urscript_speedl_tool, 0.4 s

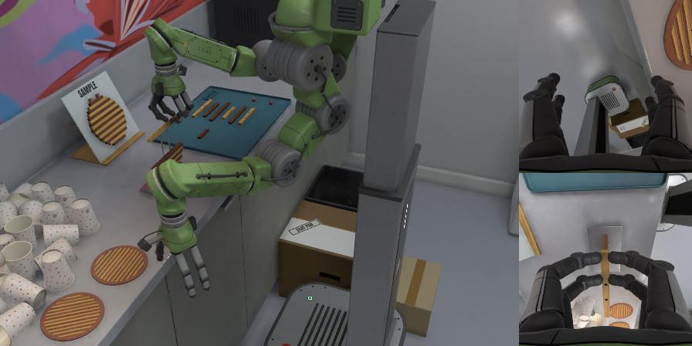R -272 757 1402, 1 100 0, 91 0 -41, 6, tips 18 -11 130, 18 11 130, -18 11 130, -18 -12 131. L -206 897 929, 0 100 0, -60 0 80, 126, tips 18 74 147, 18 -74 147, -18 -74 147, -18 74 147. Base. Camera 940, -2 56 83, 100 3 0

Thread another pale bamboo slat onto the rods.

speedl(in_tool([-0.002, -0.001, 0.017, 0.00, 0.00, 0.00]), a=5) # right
rq_move(255) # right
set_thumb([0.000, 0.000, 0.000]) # right
set_index([0.000, 0.000, 0.000]) # right
set_middle([0.000, 0.000, 0.000]) # right
set_ring([0.000, 0.002, -0.003]) # right
speedl(in_tool([0.000, 0.000, 0.000, 0.00, 0.00, 0.00]), a=5) # left
rq_move(0) # left
set_thumb([0.000, 0.000, 0.000]) # left
set_index([0.000, 0.000, 0.000]) # left
set_middle([0.000, 0.000, 0.000]) # left
set_ring([0.000, 0.000, 0.000]) # left
set_base([0.000, 0.000, 0.000])
